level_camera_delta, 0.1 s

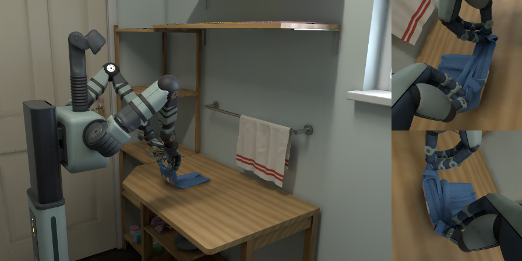R -105 614 1659, -9 99 -8, 37 11 92, 0, tips 13 36 103, 16 49 105, 4 48 105, -11 43 102. L -170 611 1754, -10 99 -7, -99 -10 -3, 0, tips 14 -38 101, 17 -49 105, 3 -49 105, -11 -45 103. Base. Camera 726, 0 25 97, 100 -1 0

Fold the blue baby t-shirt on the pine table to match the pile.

R513494509498501503500t502515493i501487495m500493497r500500500 L513494509499500503500t501487494i501511496m500505498r500500500 B500500500
